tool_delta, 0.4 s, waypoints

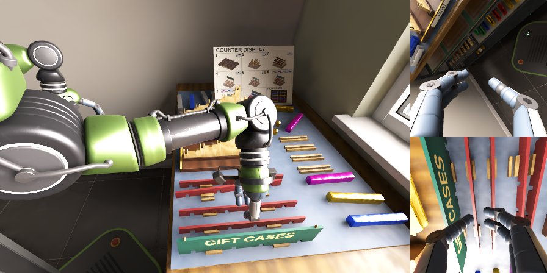R 104 433 247, 0 100 -3, -10 3 99, 17, tips 0 -18 146, 12 17 146, -12 16 146. L -393 388 542, 35 90 25, -56 42 -71, 36, tips 0 27 146, 12 -26 147, -12 -26 147. Base. Camera 523, 0 64 77, 100 -1 0

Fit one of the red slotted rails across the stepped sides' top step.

R500534537501500501499t500500500i500500500m500500500 L500500500500500500501t500500500i500500500m500500500 B500500500
